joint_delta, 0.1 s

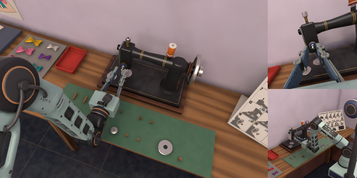R joints -14 59 -17 120 6 -86 15, 682 -18 141, 100 -1 0, -1 -100 0, 25. Torso joints 378. Base. Camera 244 -183 750, 53 12 -84, 31 -95 6

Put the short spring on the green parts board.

R501501499497499503500500 B500500500
